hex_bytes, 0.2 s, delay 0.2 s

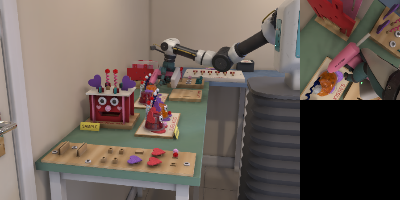R 62 387 1698, -26 80 -54, 10 58 81, 0, tips 15 19 124, 19 33 96, 6 35 96, -8 25 74, -17 24 82. Base. Camera 434, 0 27 96, 100 0 0

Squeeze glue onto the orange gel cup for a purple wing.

7F77F480F800800800FEA800800800800800800800800800800800800800800800800800800
